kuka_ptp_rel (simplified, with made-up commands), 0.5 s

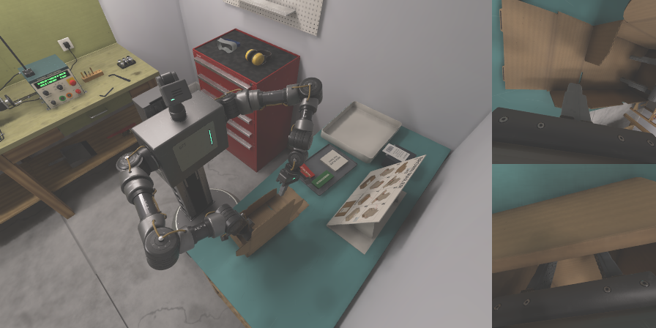R joints 94 20 -106 106 -55 -1 92, 492 -41 17, 4 34 -94, -99 11 0, 60. L joints 110 42 -118 116 -46 14 -20, 483 179 86, 1 -43 -91, -11 -90 42, 0. Torso joints 659. Base. Camera 823 -353 1098, -45 42 -79, 71 70 -3

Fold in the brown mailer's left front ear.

R: PTP_REL {A1 -0.02, A2 0.02, A3 -0.01, A4 -0.06, A5 0.02, A6 0.04, A7 -0.07}
R: GRIP(60.2)
L: PTP_REL {A1 -3.07, A2 1.70, A3 -1.44, A4 4.94, A5 -0.38, A6 4.64, A7 4.67}
L: GRIP(0.9)
